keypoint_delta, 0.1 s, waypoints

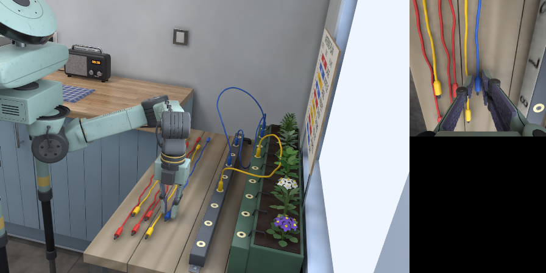R -38 604 882, 0 100 0, 98 0 -21, 18. Base. Camera 628, 4 40 92, 100 -10 0

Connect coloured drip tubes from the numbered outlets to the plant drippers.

R500508500517500496483500504 B501500500
